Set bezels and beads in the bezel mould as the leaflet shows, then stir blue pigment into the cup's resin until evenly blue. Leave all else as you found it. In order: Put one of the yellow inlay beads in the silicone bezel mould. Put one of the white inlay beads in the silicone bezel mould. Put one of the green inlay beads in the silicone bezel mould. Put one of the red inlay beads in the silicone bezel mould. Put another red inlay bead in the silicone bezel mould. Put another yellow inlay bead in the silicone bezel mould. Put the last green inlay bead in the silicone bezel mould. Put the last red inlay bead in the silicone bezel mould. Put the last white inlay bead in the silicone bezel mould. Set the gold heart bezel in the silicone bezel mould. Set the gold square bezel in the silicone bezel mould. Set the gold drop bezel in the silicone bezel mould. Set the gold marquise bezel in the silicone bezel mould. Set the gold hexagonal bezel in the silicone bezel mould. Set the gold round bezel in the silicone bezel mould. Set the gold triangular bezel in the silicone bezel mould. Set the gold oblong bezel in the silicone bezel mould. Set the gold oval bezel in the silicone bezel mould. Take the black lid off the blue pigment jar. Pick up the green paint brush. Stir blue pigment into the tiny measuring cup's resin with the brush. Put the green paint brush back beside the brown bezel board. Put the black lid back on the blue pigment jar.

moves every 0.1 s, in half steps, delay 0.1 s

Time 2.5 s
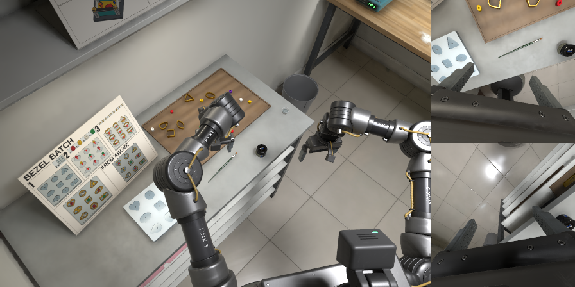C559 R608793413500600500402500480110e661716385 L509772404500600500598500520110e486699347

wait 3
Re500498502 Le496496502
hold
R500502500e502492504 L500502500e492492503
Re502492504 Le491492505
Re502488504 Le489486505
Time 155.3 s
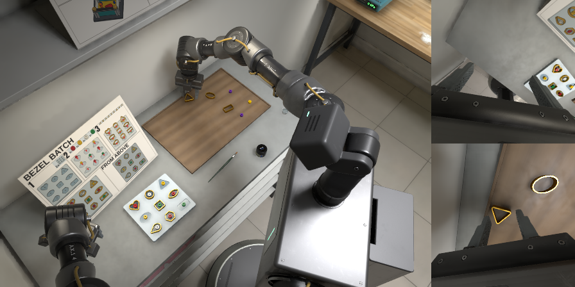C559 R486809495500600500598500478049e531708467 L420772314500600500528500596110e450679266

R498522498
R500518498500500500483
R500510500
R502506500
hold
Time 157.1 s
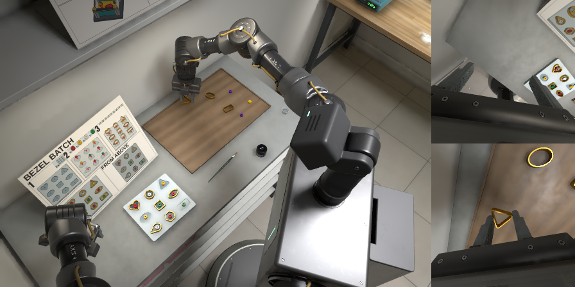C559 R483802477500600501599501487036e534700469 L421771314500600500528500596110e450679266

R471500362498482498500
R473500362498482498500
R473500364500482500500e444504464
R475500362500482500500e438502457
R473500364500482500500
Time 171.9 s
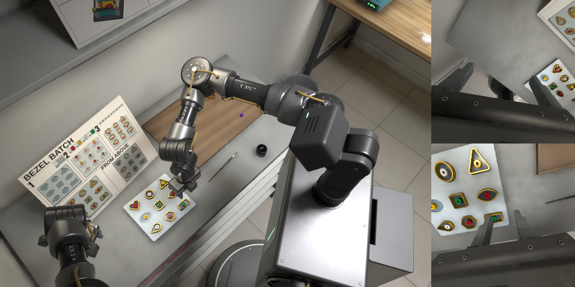C559 R488802385500600500568500574042e502707439 L420772314500600500528500596110e450679266

R527500638500484500500e581478604
R527500638500484500500e588474598
R527500634500486500500
R527500634500486500500
R527500636500486500500
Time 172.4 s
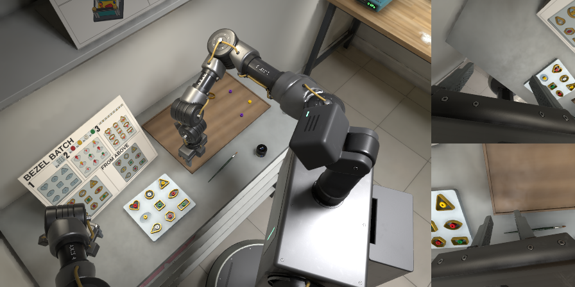C559 R494802419500600500558500582042e523702462 L420772314500600500528500596110e450679266

R525500636500486500500
R527500636502486500500
R527500634502486500500e582482541
R527498634502484500500e577478535
R525498636500484500500
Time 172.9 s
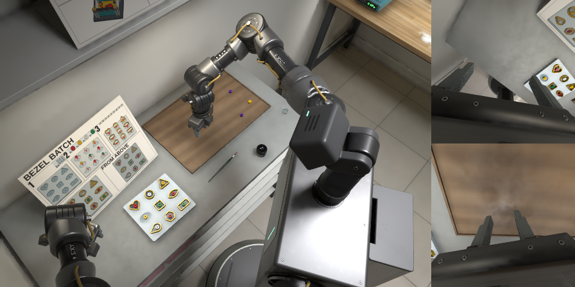C559 R500802452500600500547500588042e545698475 L420772314500600500528500596110e450679266

R525500634500486500500
R525500634500486500500
R525500636502486500500
R525500634502484500500
R526506630502486500500e508502501
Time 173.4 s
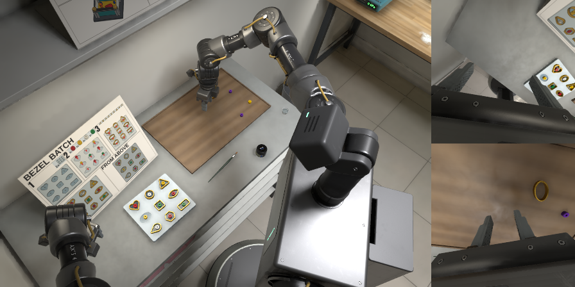C559 R506802485500600500536500593042e556697478 L420772315500600500528500596110e450679266

R521528601500488500500e489514495
R513546568502492500500e479530492
R504540533
R501518512
hold
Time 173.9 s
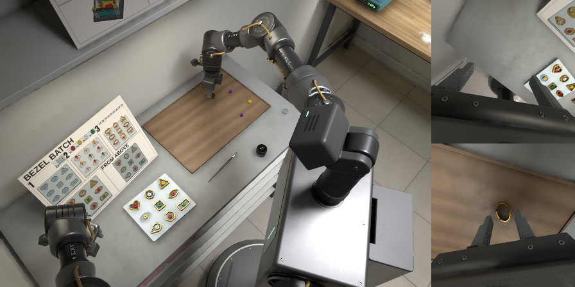C559 R509809500501600500531500595042e553701477 L420772315500600500528500596110e450679266

hold
hold
hold
R500510500500494500500
R502518500498488500500
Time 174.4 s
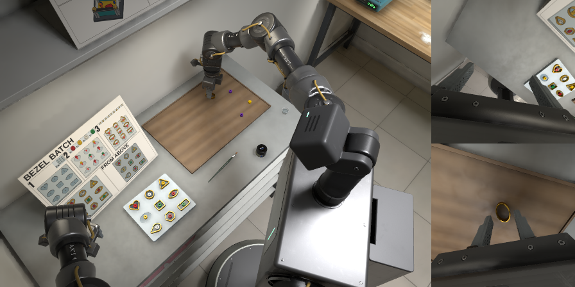C559 R509809500500600501530499595042e553702477 L420772315500600500528500596110e450679266

R504522498
R502518500500496500483
R500512498
hold
hold
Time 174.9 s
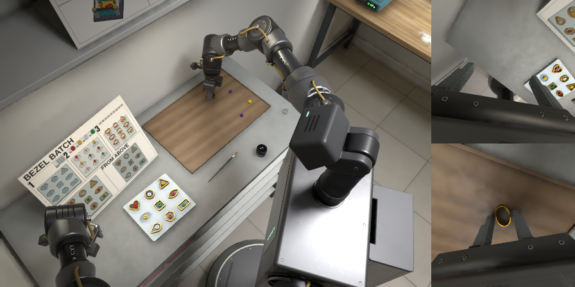C559 R509813500500600500525500597029e551704476 L420772314500600500528500596110e450679266

R500500500
hold
R500500500500500500494
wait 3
R500488500
R500474496
R492448481500496500500
R483434458500490500500
